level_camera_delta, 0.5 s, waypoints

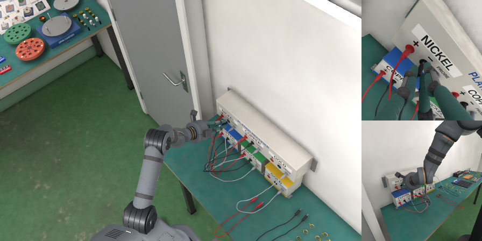R -7 1553 1095, 70 48 53, 38 -88 29, 15. Base. Camera 2564, -11 80 59, 99 14 0

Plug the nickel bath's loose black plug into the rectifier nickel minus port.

R515497507501501498486 B500500500
